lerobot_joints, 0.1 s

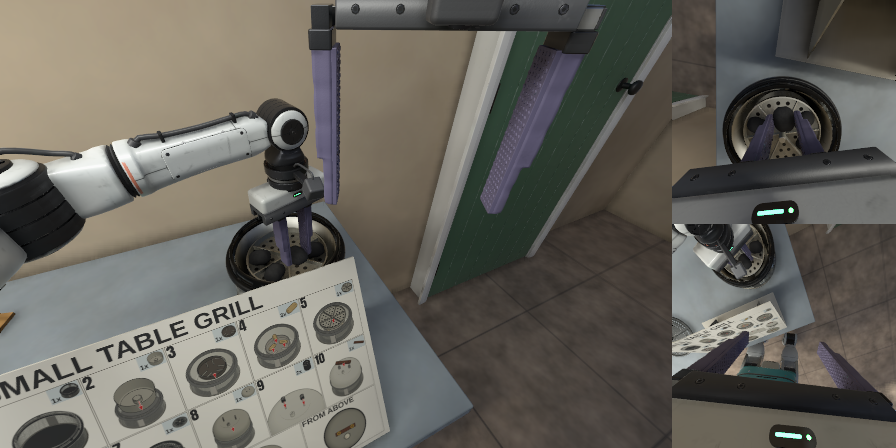R joints 138 16 -99 86 -45 98 -110, 371 -36 418, 0 0 -100, 0 -100 0, 128. L joints 88 23 -85 73 87 -94 -81, 550 129 146, -1 1 -100, -75 66 1, 37. Torso joints 333. Base. Camera 155 8 553, 77 8 -63, 10 -99 0
{"right_j1.pos": 137.6, "right_j2.pos": 16.0, "right_j3.pos": -98.9, "right_j4.pos": 86.3, "right_j5.pos": -44.9, "right_j6.pos": 98.3, "right_j7.pos": -110.0, "right_grip.pos": 100, "left_j1.pos": 87.6, "left_j2.pos": 22.9, "left_j3.pos": -84.8, "left_j4.pos": 72.8, "left_j5.pos": 86.7, "left_j6.pos": -94.0, "left_j7.pos": -81.3, "left_grip.pos": 29, "t1.pos": 333.3, "forward.pos": 0.0, "left.pos": 0.0, "turn_left.pos": 0.0}

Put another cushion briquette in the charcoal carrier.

{"right_j1.pos": 137.6, "right_j2.pos": 16.0, "right_j3.pos": -98.8, "right_j4.pos": 86.3, "right_j5.pos": -44.8, "right_j6.pos": 98.3, "right_j7.pos": -110.0, "right_grip.pos": 100, "left_j1.pos": 86.9, "left_j2.pos": 21.4, "left_j3.pos": -84.9, "left_j4.pos": 71.4, "left_j5.pos": 85.9, "left_j6.pos": -92.7, "left_j7.pos": -82.8, "left_grip.pos": 23, "t1.pos": 333.4, "forward.pos": -0.1, "left.pos": 0.0, "turn_left.pos": 0.0}
